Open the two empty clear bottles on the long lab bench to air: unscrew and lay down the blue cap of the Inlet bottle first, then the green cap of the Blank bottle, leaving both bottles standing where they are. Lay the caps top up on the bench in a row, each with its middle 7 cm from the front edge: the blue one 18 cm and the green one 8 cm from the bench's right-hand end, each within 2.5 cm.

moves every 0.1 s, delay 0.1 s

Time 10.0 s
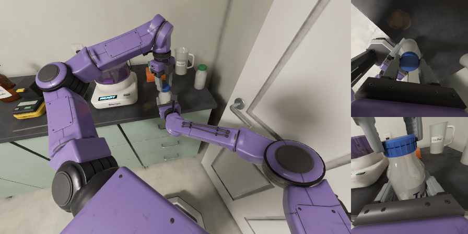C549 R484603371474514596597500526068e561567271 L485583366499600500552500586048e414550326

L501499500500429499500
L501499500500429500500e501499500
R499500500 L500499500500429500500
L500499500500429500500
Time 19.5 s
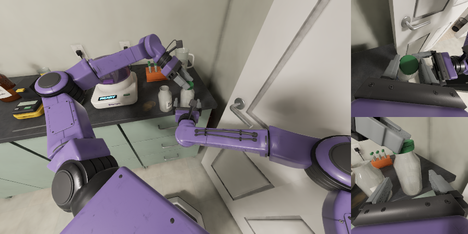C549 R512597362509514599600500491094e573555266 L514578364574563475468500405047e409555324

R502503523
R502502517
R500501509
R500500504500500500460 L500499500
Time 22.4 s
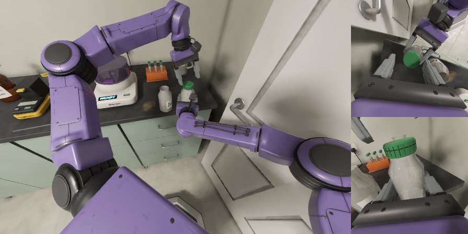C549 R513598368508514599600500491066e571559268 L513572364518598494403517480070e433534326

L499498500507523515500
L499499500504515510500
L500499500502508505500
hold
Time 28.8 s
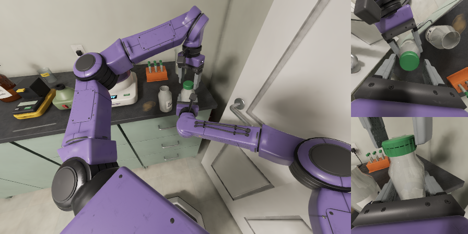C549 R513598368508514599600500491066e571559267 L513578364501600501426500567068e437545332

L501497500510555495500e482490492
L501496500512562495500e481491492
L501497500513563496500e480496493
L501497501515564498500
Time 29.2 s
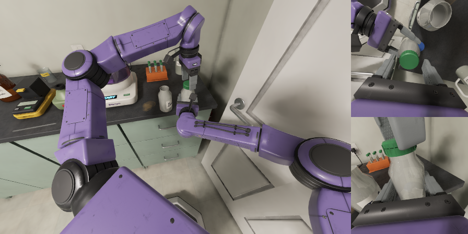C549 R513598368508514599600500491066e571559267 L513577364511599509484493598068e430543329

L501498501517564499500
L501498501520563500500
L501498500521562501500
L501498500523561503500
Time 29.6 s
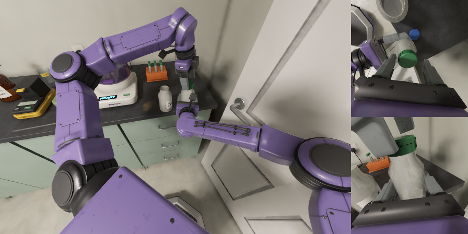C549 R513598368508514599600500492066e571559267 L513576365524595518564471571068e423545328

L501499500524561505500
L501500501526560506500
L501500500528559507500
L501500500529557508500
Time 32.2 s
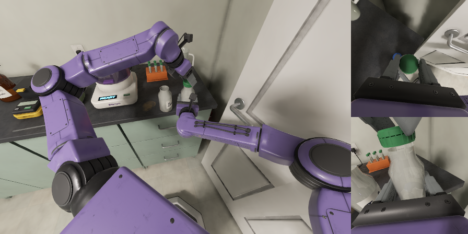C549 R513598368508514599600500491066e571559267 L515570366547582532557500418048e413549325

L539479533499523503500
L545500538499532503500e556486517
L543521537499537501500e555497516
L533544529500537498500e543506514
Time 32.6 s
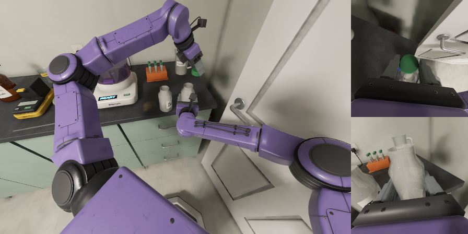C549 R513598368509514599600500491066e571559267 L528567377550585516531500405048e431543330

L522558520500533496500e530515512
L513567513501526495500e517519510
L508569508501520496500e512522509
L505565505501514497500e509518507
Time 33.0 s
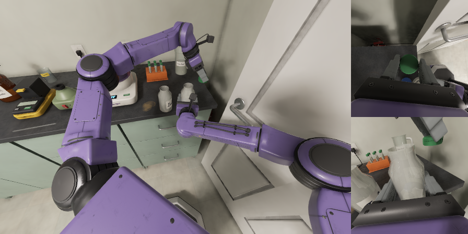C549 R513598368508514599600500491066e571559267 L536587384555583495493499400048e441549334

L503560503500509498500e509511504
L501550501500505499500e508505502
L500542500e507502501
L499531500e505502501
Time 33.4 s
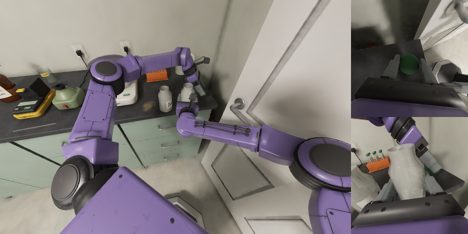C549 R513598368508514599600500491066e571559267 L537609385556582489481500402048e444552335

L499524500e504500500
L499514500e502500500
hold
hold
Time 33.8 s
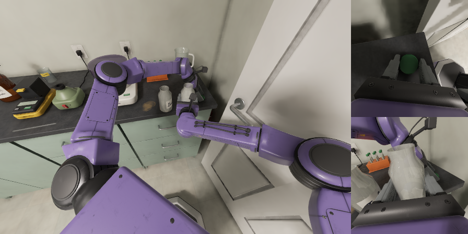C549 R513598368508514599600500491066e571559267 L537615385556582489481500402048e445553335

hold
hold
L500500500500500500522
hold
hold
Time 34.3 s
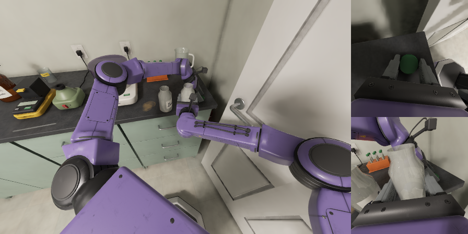C549 R513598368508514599600500491066e571559267 L537615385556582489481500402069e445553335

hold
L501492499500501499500
L501478499499501498500
L500460499499502496500
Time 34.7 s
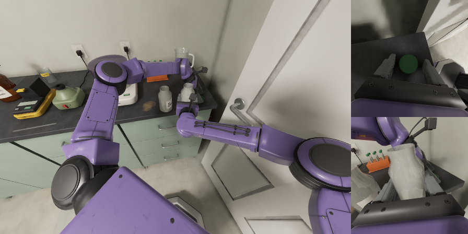C549 R513598368508514599600500491066e571559267 L537613385557581488481500402070e445552335

L498445498499503495500e493484494
L496435497499504494500
L494430497498504493500
L490430495497504492500
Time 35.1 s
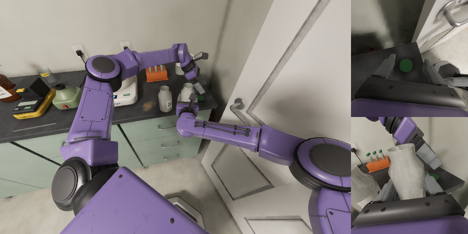C549 R513598368508514599600500491066e571559267 L535588384563576484476500403070e442546333

L485432490497504492500
L475442482498504492500
L464455472498505492500
L455475464498505492500
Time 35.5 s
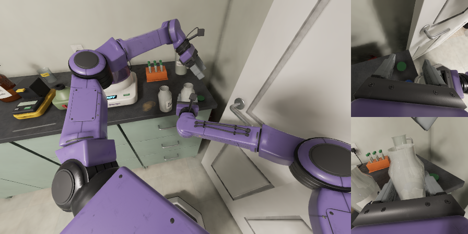C549 R513598368508514599600500492066e571559267 L526569377569569479472500404070e432543330

L452496460498504492500
L461514463498503493500
L476528471498503496500
L491532481498502498500
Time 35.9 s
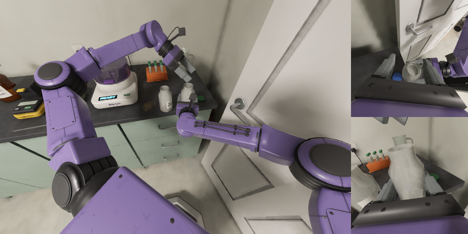C549 R513598368508514599600500492066e571559267 L514573365574563476468501405070e412551324

L501530490
L504521495
L503511498
L501504499500500500460
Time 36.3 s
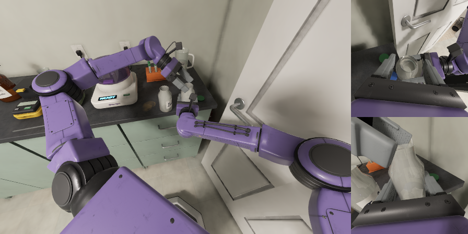C549 R513598368508514599600500491066e571559267 L514580364574563475468500405070e409554324

L500501499500500500460
L500500499500500500460
L500500500500500500460
L500500500500500500490
L500500500500500500490
L500500500500500500490
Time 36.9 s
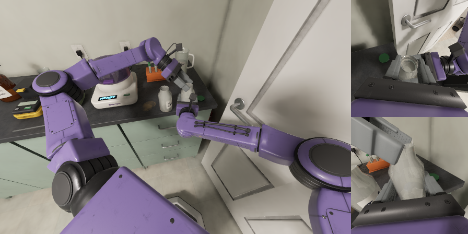C549 R513598368508514599600500492066e571559267 L514580364574562475468500405042e409554324

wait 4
R500500500500500500528
hold
hold
hold
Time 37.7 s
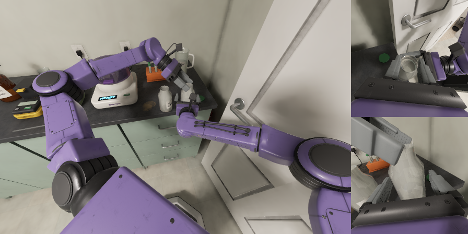C549 R513598368508514599600500492094e571559267 L514580364574563475468500405042e409554324

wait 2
R499498491 L498499507500497502500
R498496478e505486496 L493498520500491504500e502493499
R497493460498500501500e510476491 L493497538500483506500e506489500
R496490444494500501500 L498497554501474507500e513485503
R495487437487501501500 L510498563501468507500
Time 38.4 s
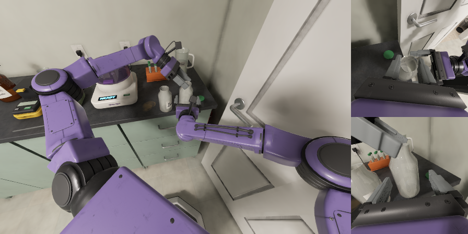C549 R512597359508516598600500492094e574552265 L512580372573566484481498402042e411551324

R496485439478501501500 L522499565502465505500
R496485447474500502500 L533500562502465503500
R497486456474500502500 L540500558503467500500
R496488466478500502500 L542501553503469497500
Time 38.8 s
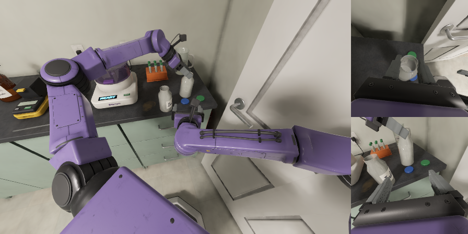C549 R510591337508543590600500491094e581543258 L522580397568571518526499403042e424545329

R497491475483500501500 L540502548504472495500
R498494484488500501500 L535505542504476494500
R499497492 L530507535504480494500
L523510525503485495500e526506506
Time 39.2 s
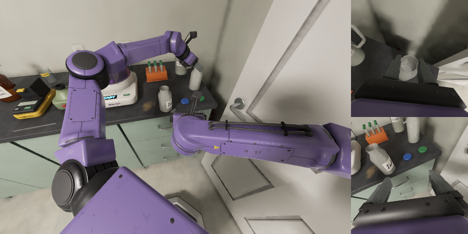C549 R510589330507557582600500491094e583540256 L534581411564566539551500414042e440544332

L514512515502491496500e514509505
L507511507501495498500e505509504
L502507503e502505502
hold
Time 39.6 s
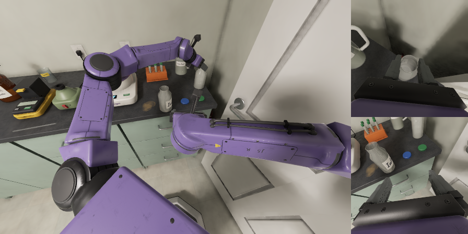C549 R510588330507557582600500491094e582540256 L539585417562563547561500421042e443546333

hold
hold
hold
hold
L500501499500500500528
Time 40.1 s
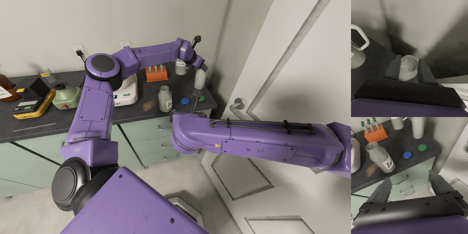C549 R510589330507557582600500491094e583540256 L539585417562563547561500421042e444546333

hold
hold
hold
L499497500
L497485499499499500500
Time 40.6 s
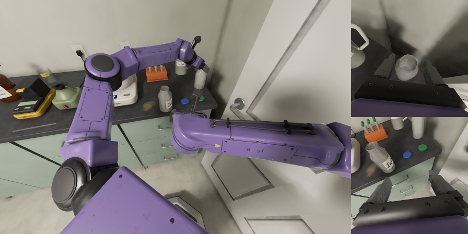C549 R510589330507557582600500491094e583540256 L539585417562563547561500421070e443546333

L490471497498496502500
L474461491495489504500e487480491
L458461485491482507500e477480488
L450468482490478508500e473485488
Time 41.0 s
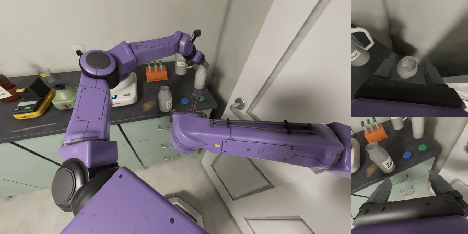C549 R509589330507557582600500491094e582540256 L533576415556566549567499426070e439541330

L451477483492478508500e476489490
L461486486494481507500e482492491
L471491490496485505500e487495494
L483495494497491503500
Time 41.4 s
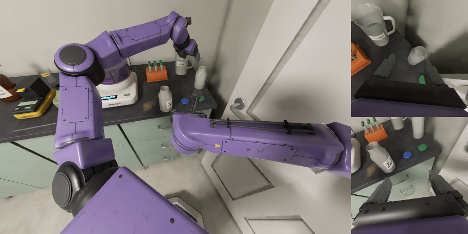C549 R510589330507557582600500491094e583540256 L516567409535575555585499447070e431538327

hold
hold
hold
hold
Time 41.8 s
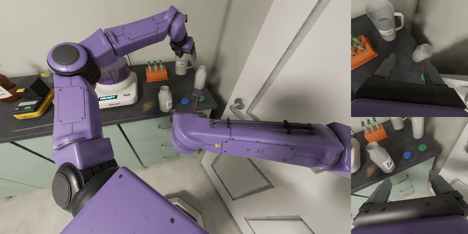C549 R510589330507557582600500491094e583540256 L514566408533577555586500450070e431537327

hold
hold
hold
hold
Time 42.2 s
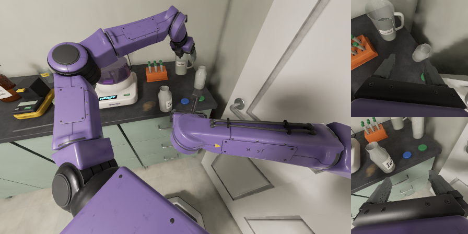C549 R510589330507557582600500491094e583540256 L514567408533577555586500450070e431537327

hold
hold
hold
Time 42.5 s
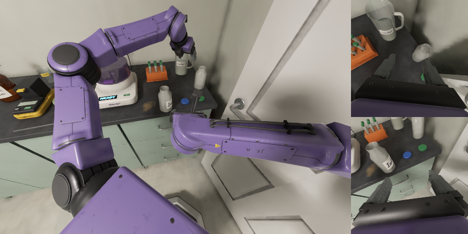C549 R510589330507557582600500491094e583540256 L514567408533577555586500450070e431537327

L500500500
done
